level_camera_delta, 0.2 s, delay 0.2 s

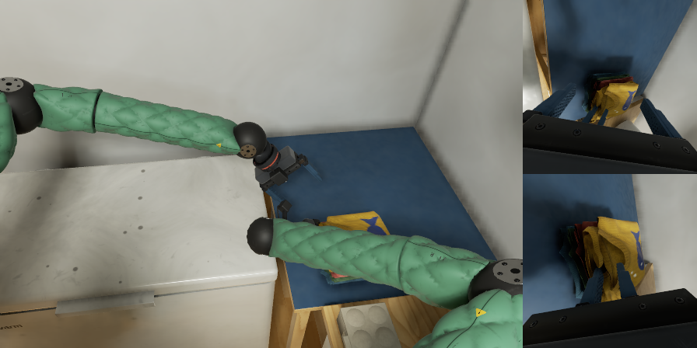R 196 856 574, 80 52 29, 52 -85 9, 24. L 121 784 693, 66 75 -5, 75 -65 13, 110. Camera 945, 2 73 69, 100 -3 0

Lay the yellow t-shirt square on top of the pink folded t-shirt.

R515500503500500500501 L500500500500500500500
